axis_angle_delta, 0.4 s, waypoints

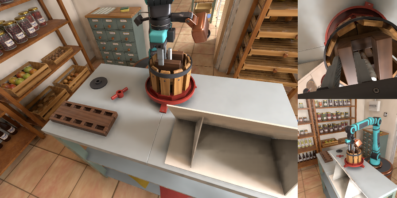R 706 -53 203, 0 1 -100, -91 41 0, 26. Camera 1179 -123 508, -68 0 -74, 11 99 -10

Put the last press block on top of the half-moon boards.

position: 0.0 0.0 -0.1; rotation: 0.90 0.39 -0.20 0.1; gripper: 4.1
